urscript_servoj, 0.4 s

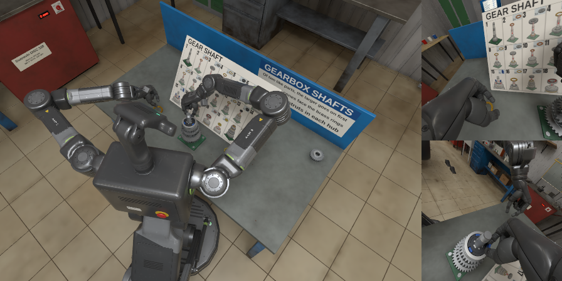R joints -63 146 63 102 138 -47 -42, 413 -38 963, -14 0 -99, 1 100 0, 0, tips 15 36 125, 16 58 126, 7 44 66, -10 41 59, -22 40 54. L joints 104 59 -101 126 61 -56 85, 461 144 955, 0 -35 -94, -100 0 0, 7, tips 15 -31 125, 16 -63 126, 7 -44 74, -10 -40 66, -22 -39 60. Torso joints 254. Base. Camera -265 -270 1924, 50 10 -86, 18 -98 -1
servoj([-1.0969, 2.5513, 1.1079, 1.7764, 2.4084, -0.8237, -0.7314]) # right
rq_move(254) # right
set_thumb([0.015, 0.036, 0.125]) # right
set_index([0.016, 0.058, 0.126]) # right
set_middle([0.007, 0.044, 0.066]) # right
set_ring([-0.010, 0.041, 0.059]) # right
set_little([-0.022, 0.040, 0.054]) # right
servoj([1.8094, 1.0249, -1.7549, 2.1927, 1.0583, -0.9836, 1.4772]) # left
rq_move(235) # left
set_thumb([0.015, -0.031, 0.125]) # left
set_index([0.016, -0.063, 0.126]) # left
set_middle([0.007, -0.044, 0.074]) # left
set_ring([-0.010, -0.040, 0.066]) # left
set_little([-0.022, -0.039, 0.060]) # left
set_torso([0.254])
set_base([0.000, 0.000, 0.0000])

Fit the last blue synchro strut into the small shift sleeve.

servoj([-1.1080, 2.5529, 1.1012, 1.7812, 2.3991, -0.8081, -0.7333]) # right
rq_move(255) # right
set_thumb([0.016, 0.044, 0.123]) # right
set_index([0.017, 0.050, 0.124]) # right
set_little([-0.021, -0.039, 0.059]) # left
set_base([0.000, 0.000, 0.0003])
